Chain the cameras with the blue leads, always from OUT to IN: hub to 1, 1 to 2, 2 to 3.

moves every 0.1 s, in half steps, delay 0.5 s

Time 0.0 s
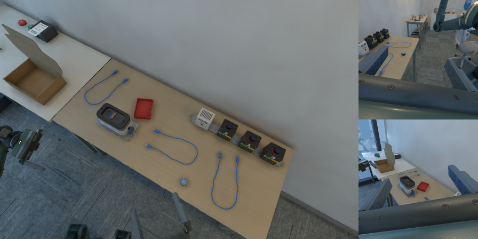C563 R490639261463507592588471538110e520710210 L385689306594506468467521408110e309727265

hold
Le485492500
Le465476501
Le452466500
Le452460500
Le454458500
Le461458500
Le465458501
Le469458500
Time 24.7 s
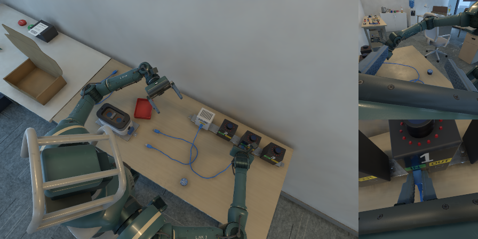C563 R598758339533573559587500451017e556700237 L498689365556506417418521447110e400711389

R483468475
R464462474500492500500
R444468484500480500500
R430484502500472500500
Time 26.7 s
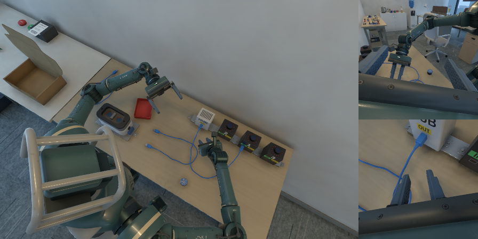C563 R540753348478574563594499534031e556700239 L498689364556506417418521447110e400710389

R423506520500464500500
R422506518500464500500e484506558
R424506518500464500500
R424504518500464500500
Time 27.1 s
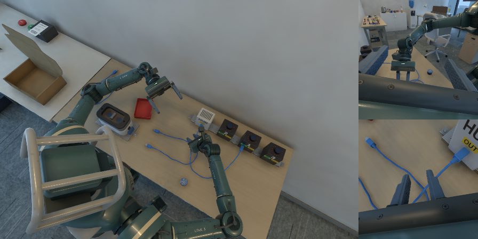C563 R523755352461574554581500558031e554703249 L498688364556506417418521447110e400710389

R424504518498464501500
R432504516500466500500
R441504513500472500500
R455504510500478500500
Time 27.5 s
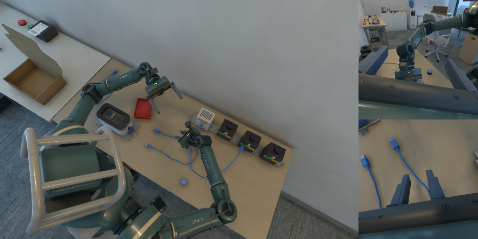C563 R507756357449574542563499578031e551705261 L498689364556506417418521447110e400710389

R467504507500484500500
R483502505500492500500
hold
hold
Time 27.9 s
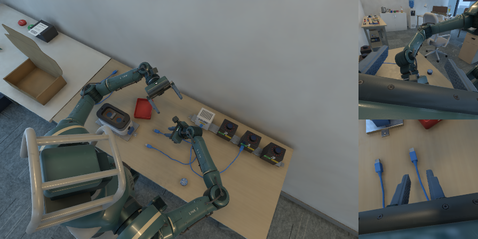C563 R492757360440575528542500591031e545707273 L498689365556506417418521447110e400710389

hold
hold
R502500499
hold
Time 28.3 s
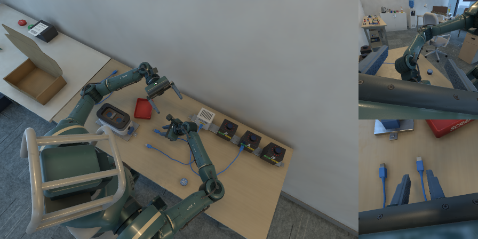C563 R488757361438575524535500594031e542708277 L498688364556506417418521447110e400710389

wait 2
R493508504
R484518508500504500500
R473528513500506500500
R467530517500506500500
R471532516500506500500
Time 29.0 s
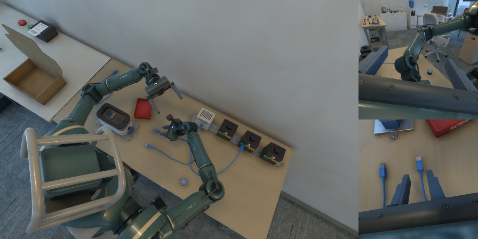C563 R488757361438575524536500593031e542708276 L498689364556506417418521447110e400710389

R478534512
R487530507500504500500
R493522504500502500500
R498512501
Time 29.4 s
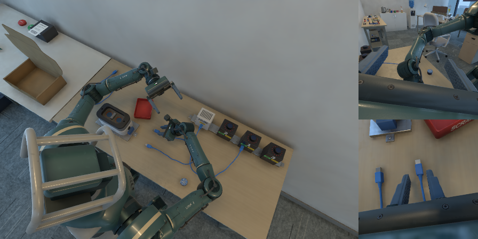C563 R483762364439575526538500592031e540711279 L498689364556506417418521447110e400710389

hold
R500504500500500500468
hold
hold
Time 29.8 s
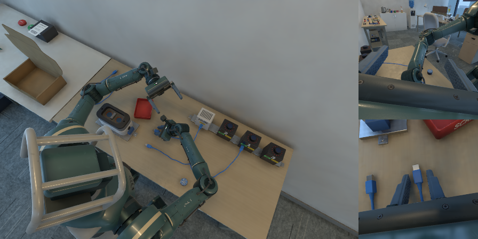C563 R480768365439575527541500591032e537714281 L498688364556506417418521447110e400710389

hold
hold
hold
hold
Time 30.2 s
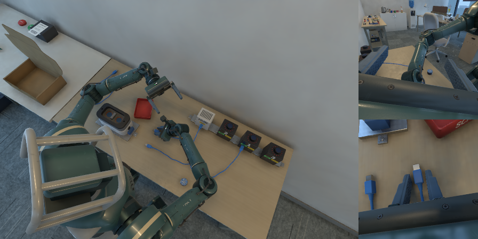C563 R480768365439574527540500591023e537714281 L498688364556506417418521447110e400710389

hold
R506482500
R514460498
R532440496500508500500
R552436495500516500500
R578442498500524500500
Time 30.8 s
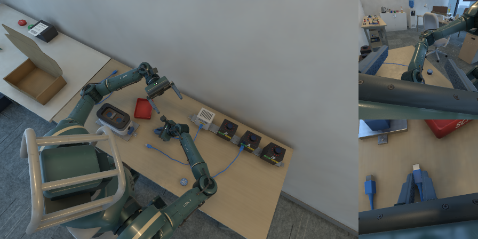C563 R480768365439574527540500591014e537714281 L498688364556506417418521447110e400710389

R593448500500530500500
R599454501500534500500
R603456498500534500500
R604458493500534500500
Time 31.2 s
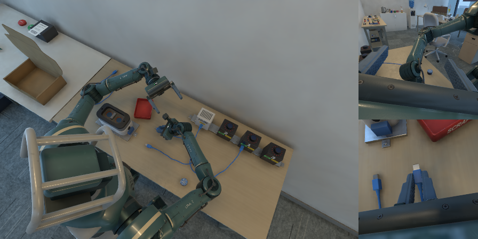C563 R486758365441575531546500589014e542708277 L498688365556506417418521447110e400710389

R603464490500536500500
R602470486500538500500e524470448
R601474482500538500500
R600480478500538500500
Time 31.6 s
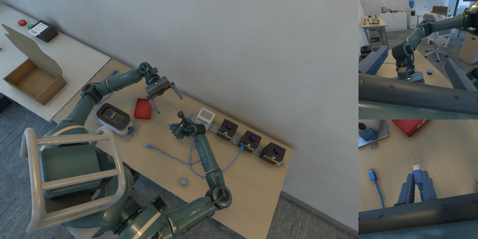C563 R507748365450575544566500575014e549702267 L498688365556506417418521447110e400710389

R599486474500536500500
R595490469500536500500
R595492467499538498500
R592498464499538498500
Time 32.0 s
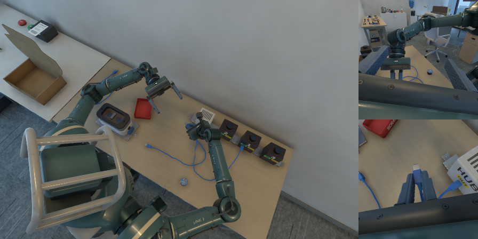C563 R529740362463574556584500555014e554696256 L498688365556506417418521447110e400710389

R591500460500538500500
R588506456500538500500
R587510452500538500500
R584516449500538500500
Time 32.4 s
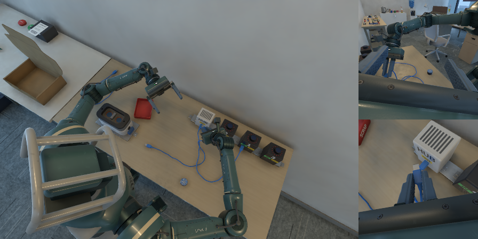C563 R550738355480574564595500530015e557693245 L498689364556506417418521447110e400710389

R583520445500538500500e499492457
R579528440500538500500
R578532434500538500500
R575536431500536500500
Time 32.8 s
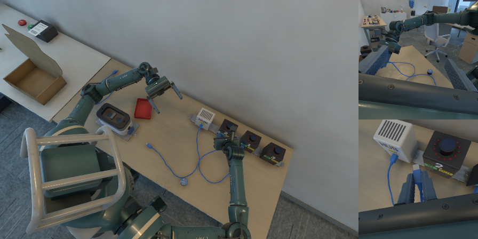C563 R566739347496574567600500506015e557692238 L498688364556506417418521447110e400710389

R573540433500536500500
R569546455500532500500
R561548480500524500500
R541540508500514500500
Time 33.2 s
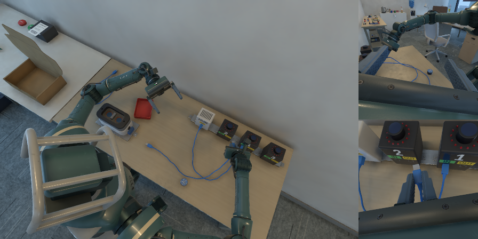C563 R586744333517574565597500475015e557692226 L498689365556506417418521447110e400711389

R526528520
R511514518
hold
R500500500
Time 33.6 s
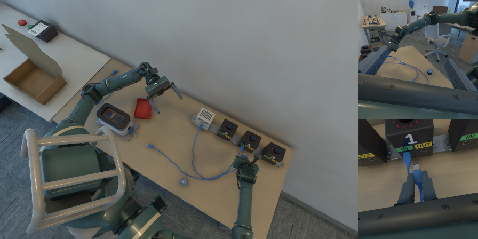C563 R599752323530574560590500455015e556694222 L498688364556506417418521447110e400711389

hold
hold
hold
hold
